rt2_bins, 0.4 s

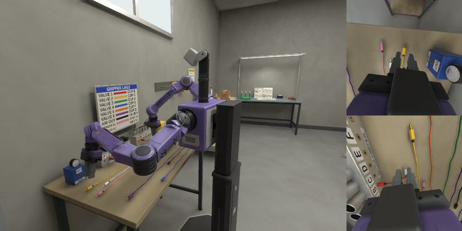R 473 -24 77, 3 -13 -99, -97 -24 0, 16. L 367 576 76, -3 26 -97, 100 9 0, 22. Base. Camera -390 943 521, 56 -80 -22, -82 -57 -2

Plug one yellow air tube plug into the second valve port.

0 129 128 90 138 131 122 219 128 128 128 128 128 128 197 128 128 128
